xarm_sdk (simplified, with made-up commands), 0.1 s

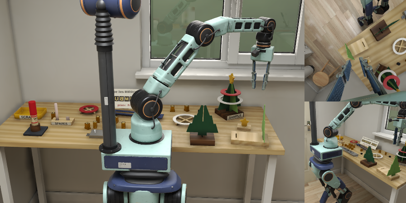R 328 -511 1098, -1 0 -100, 35 94 0, 33. Base. Camera -1332 -130 1658, 93 7 -37, 7 -100 -1
arm.set_servo_cartesian([327.8, -510.8, 1098.3, 180.0, -0.5, 159.5])
arm.set_gripper_position(203)
base.move(0.0, 0.0, 0.0)

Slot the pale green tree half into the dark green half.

arm.set_servo_cartesian([329.5, -540.0, 1078.9, 180.4, 0.0, 167.7])
base.move(-0.2, -0.1, 0.0)
